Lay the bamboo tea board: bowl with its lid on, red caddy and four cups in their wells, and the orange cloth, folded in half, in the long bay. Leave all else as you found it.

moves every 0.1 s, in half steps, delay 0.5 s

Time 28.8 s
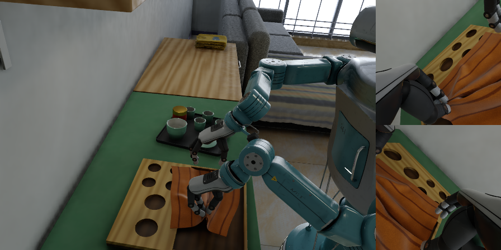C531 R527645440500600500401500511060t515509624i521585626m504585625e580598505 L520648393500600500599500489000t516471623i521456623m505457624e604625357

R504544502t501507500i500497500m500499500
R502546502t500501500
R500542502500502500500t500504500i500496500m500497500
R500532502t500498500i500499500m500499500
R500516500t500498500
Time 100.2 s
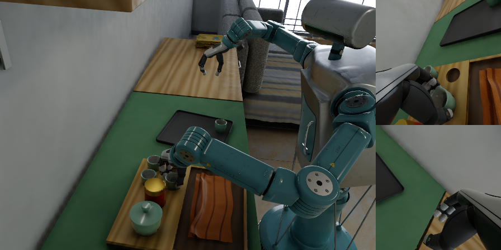C531 R535627575500600500400500509039t515520625i521574625m504574625e608592626 L500654426500600500557500418035t515479624i521428625m504429625e577617381

Lt500501500i500499500m500499500
Lt500501500i500498500m500498500
Lt500501500i500498500m500497500
Lt500502500i500497500m500497500
Lt500508500i500492500m500492500
Lt500507500i499493500
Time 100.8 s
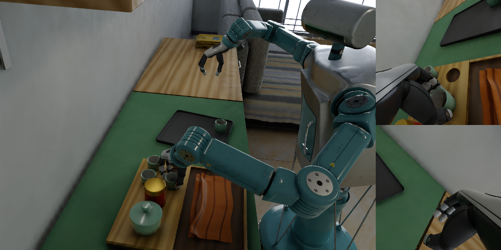C531 R535627575500600500400500509039t515520625i521574625m504574625e608592626 L500654426500600500557500418037t515480624i522427626m504428625e577617380

hold
hold
Lt501500500
hold
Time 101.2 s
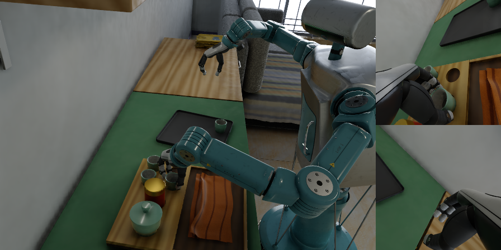C531 R535627575500600500400500509039t515520625i521574625m504574625e608592626 L500654426500600500557500418043t515482624i522424626m504425626e577617380

L502488504
L507466514
L518454535
L530458560e498484498
L539472581t500501500m501499500
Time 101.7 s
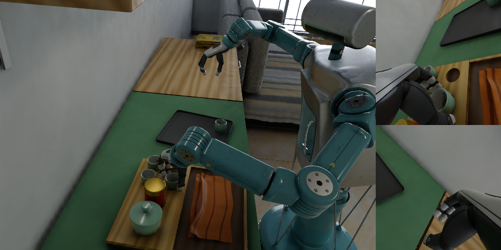C531 R535627575500600500400500509039t515520625i521574625m504574625e608592626 L500654426500600500557500418055t515489624i521418625m504419626e577617380

L545488589
L546498591500498500500i500499500
L546500593m500499500
L544500593t500501500
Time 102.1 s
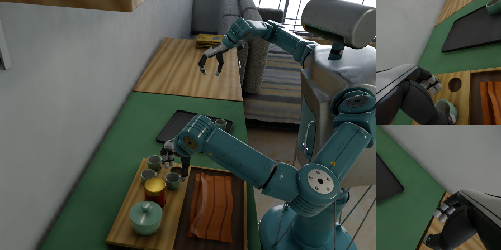C531 R535627575500600500400500509039t515520625i521574625m504574625e608592626 L503647432500600500557500418055t515488624i521418625m504419626e577615380

L544500591502498498500i500499500
L546500591
L546498593500498500500e465504544
L544500593
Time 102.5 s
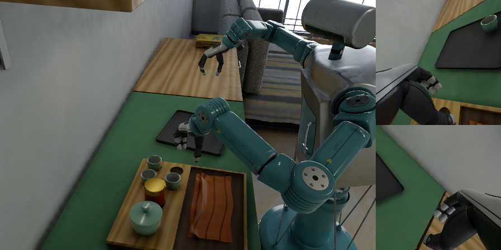C531 R535627575500600500400500509039t515520625i521574625m504574625e608592626 L513644451500600500558500418056t515489624i521418625m504418626e575615382

L544500591500498500500
L546500591
L546500591502498500500
L544502591
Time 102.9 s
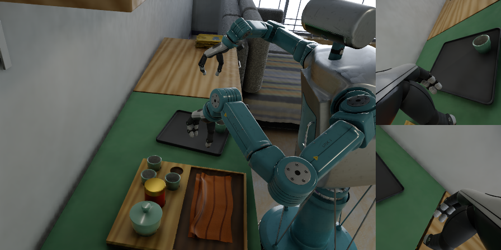C531 R535627575500600500400500509039t515520625i521574625m504574625e608592626 L523644471500600500559500419057t515490624i521417625m504417626e569618389

L545502589
L537508576500500500500
L528516558
L518516535
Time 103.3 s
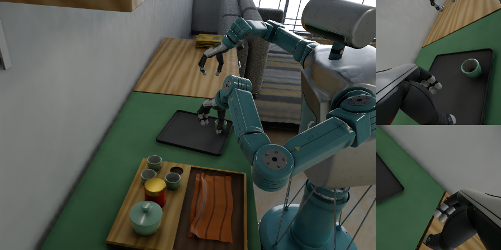C531 R535627575500600500400500509039t515520625i521574625m504574625e608592626 L533644491500600500560500420057t515490624i521417625m504417626e561619402

L507508514
hold
hold
hold
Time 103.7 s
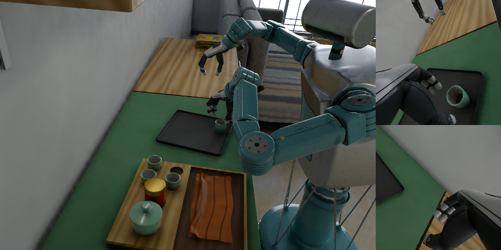C531 R535627575500600500400500509039t515520625i521574625m504574625e608592626 L542645509500600500561500420057t515490624i521417625m504417626e555621419

hold
hold
L500502498
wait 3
L500516504
L500534508
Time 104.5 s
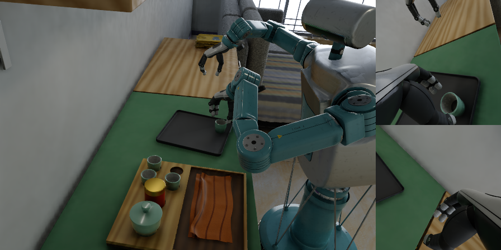C531 R535627575500600500400500509039t515520625i521574625m504574625e609592626 L543647512500600500561500420057t515490624i521417625m504417626e555622423

L502540506e506514498
L502534502
L500520500
hold
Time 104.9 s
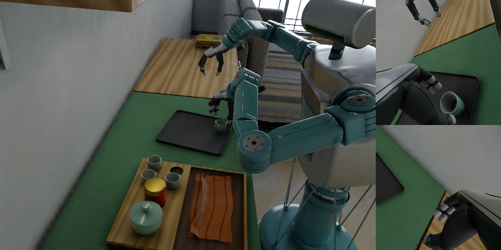C531 R535627575500600500400500509039t515520625i521574625m504574625e609592626 L543647512500600500561500420057t515490624i521417625m504417626e555623423

hold
Lt500497500i500503500m500503500
Lt500495500i500505500m500505500
Lm500505500
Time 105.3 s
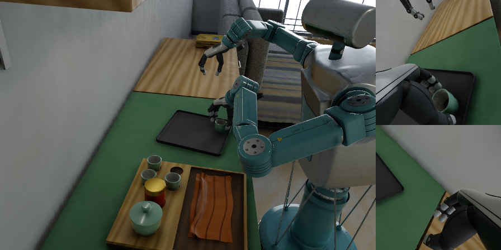C531 R535627575500600500400500509039t515520625i521574625m504574625e609592626 L543655513500600500561500420057t515490624i521417625m504417626e556626423

Lt500495500i500505500m500505500
Lt500496500i500505500m500505500
Lt500496500i500505500m500505500
Lt500496500i500505500m500505500
Lt500496500i500505500m500506500
Lt500501500i500506500m500506500
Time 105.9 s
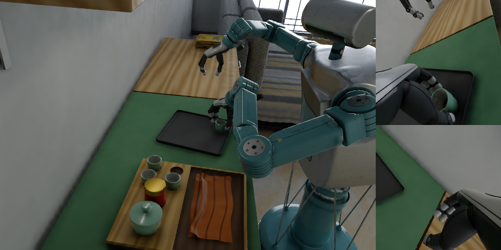C531 R535627575500600500400500509039t515520625i521574625m504574625e609592626 L543655513500600500561500420050t515486625i521421626m504421626e556626423

Lt500495499i500503499m500501499
Lt501484497i500507498m500503498
Lt502474494i500511497m500505498
Lt502475494i499514497m500507498
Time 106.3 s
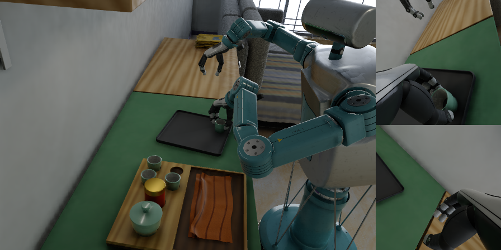C531 R535627575500600500400500509039t515520625i521574625m504574625e609592626 L543655513500600500561500420040t515482625i521427626m504427626e556626423

Lt502476494i499516496m500509497
Lm500510497
hold
hold
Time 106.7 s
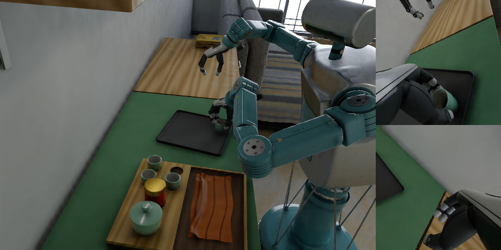C531 R535627575500600500400500509039t515520625i521574625m504574625e609592626 L543655513500600500561500420037t515481624i521429625m504428625e556626423

L496474496
L491450485
L480440465
L466446440
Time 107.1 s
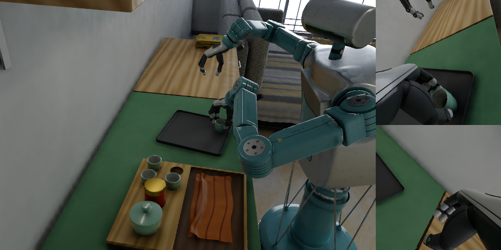C531 R535627575500600500400500509039t515520625i521574625m504574625e609592626 L543655513500600500561500420035t516479624i521429625m504429625e556626423

L455464423
L451484415
L449496413
L449500411
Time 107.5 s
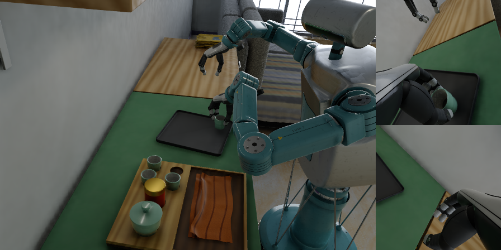C531 R535627575500600500400500509039t515520625i521574625m504574625e609592626 L542648511500600500561500420035t516480624i521429625m504429625e556623422

L449500411
L447500411
L447500411
L449500413498502500500
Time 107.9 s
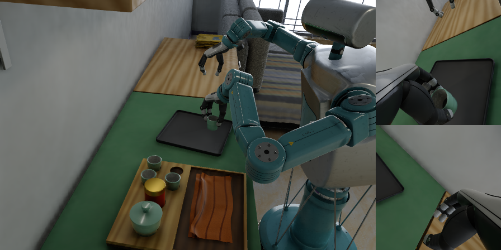C531 R535627575500600500400500509039t515520625i521574625m504574625e609592626 L532642494500600500561500420035t516480624i521429625m504429625e558619409

L449500413e524484463
L449502413
L449506413
L453516419
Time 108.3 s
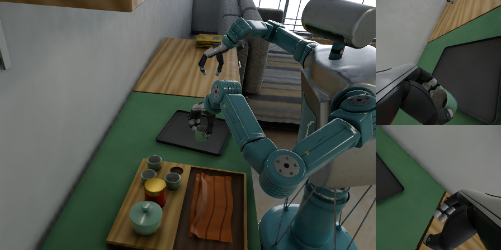C531 R535627575500600500400500509039t515520625i521574625m504574625e609592626 L521642474500600500560500420035t516480624i521429625m504429625e565617395

L466526440
L480532463
L491522483t501476494m501508498
L496508496
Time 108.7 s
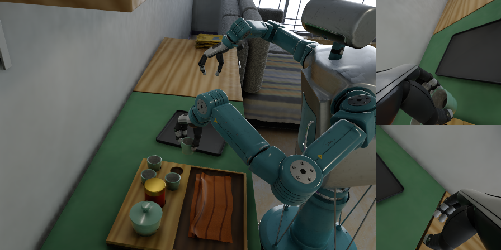C531 R535627575500600500400500509039t515520625i521574625m504574625e609592626 L510642455500600500560500420035t516480624i521429625m504429625e570615387

hold
hold
hold
hold
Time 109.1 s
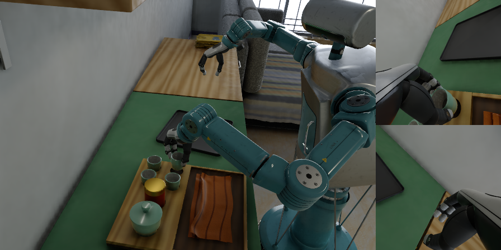C531 R535627575500600500400500509039t515520625i521574625m504574625e609592626 L503648444501600500560499420035t516480624i521429625m504429625e573616385

L500500502
hold
L500500502502500500500
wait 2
L502506498
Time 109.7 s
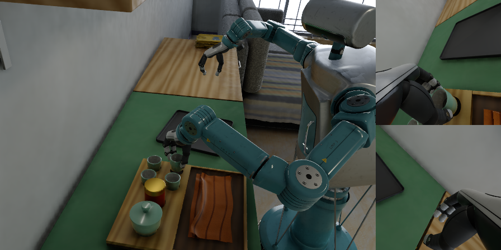C531 R535627575500600500400500509039t515520625i521574625m504574625e609592626 L503648444500600499560499420036t515480624i521429625m504429625e573616385

L502512498
L500516498
L500516500
L500516500
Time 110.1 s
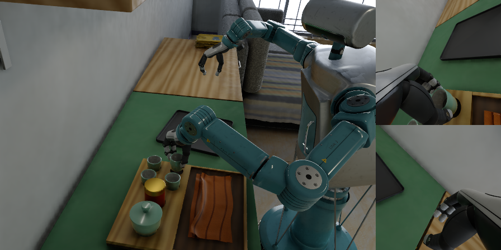C531 R535627575500600500400500509039t515520625i521574625m504574625e609592626 L503648444500600500560500420036t515480624i521429625m504429625e573616385

L500514500
L500508500
hold
hold
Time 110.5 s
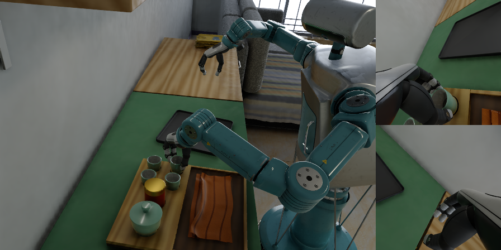C531 R535627575500600500400500509039t515520625i521574625m504574625e609592626 L503651444500600500560500420036t515480624i521429625m504429625e574617384

L500500500t502482496i499512497m500507498
Lt501494499i500504499m500502499
Lt500501500i500499500m500499500
Lt500501500i500499500
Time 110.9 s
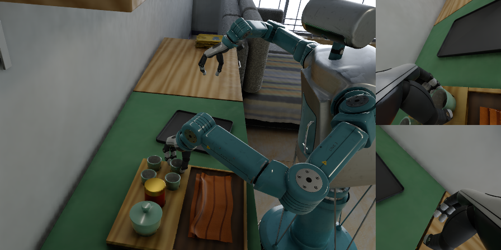C531 R535627575500600500400500509039t515520625i521574625m504574625e609592626 L503653444500600500560500420036t515480624i521429625m504429625e574618384

Lt500501500i500498500m500498500
Lt500502500i500498500m500497500
Lt500505500i500494500m500493500
Lt500508500i500492500m500492500
Lt500505500
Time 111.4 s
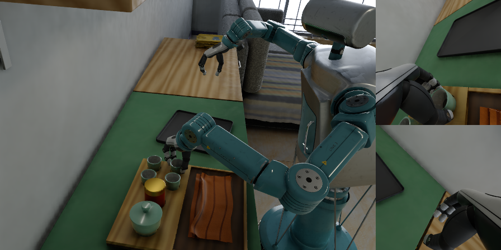C531 R535627575500600500400500509039t515520625i521574625m504574625e609592626 L503653444500600500560500420039t515481624i521428625m504428625e574618384

hold
hold
hold
L500496500
L500472500
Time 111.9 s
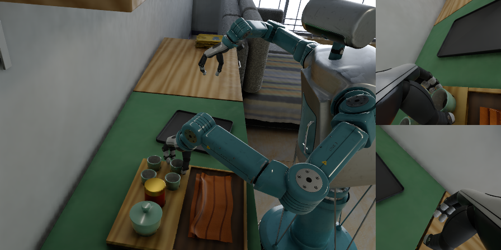C531 R535627575500600500400500509039t515520625i521574625m504574625e609592626 L503653444500600500560500420052t515487624i521421625m504420626e574618384

L500442500
L504416500
L512404499500496500500
L528414498500484500500e505460482
L542434495500470500500
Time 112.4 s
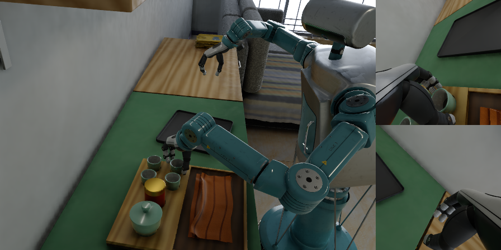C531 R535627575500600500400500509039t515520625i521574625m504574625e609592626 L503652444500600500560500420055t515488624i521418625m504418626e574618384

L553456491500464500500
L557472491500464498500
L557486491500464498500
L557494491500464500500
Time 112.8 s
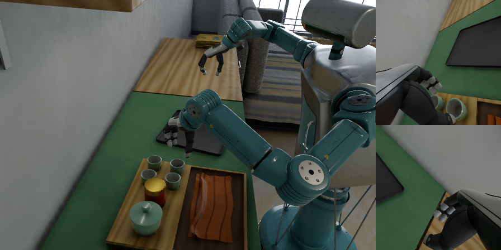C531 R535627575500600500400500509039t515520625i521574625m504574625e609592626 L505634443500600501562501422055t515488624i521418625m504418626e572612384

L559498492500464500500
L559500492500464498500
L561500492500464498500
L563500492500464498500
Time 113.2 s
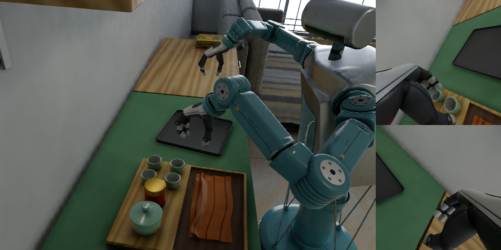C531 R535627575500600500400500509039t515520625i521574625m504574625e608592626 L517625442500600500580500440055t515488624i521418625m504418626e578607378

L563500492500468498500
L555500493500476500500
L532500496500488500500
L510500499500496498500
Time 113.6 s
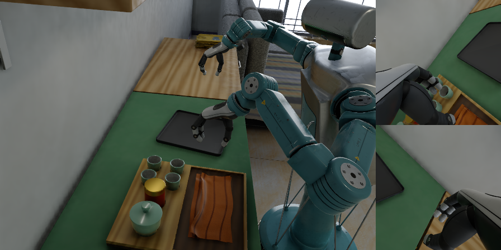C531 R535627575500600500400500509039t515520625i521574625m504574625e608592626 L529625440499600500594501465055t515488624i521418625m504418626e585604372

hold
hold
hold
hold
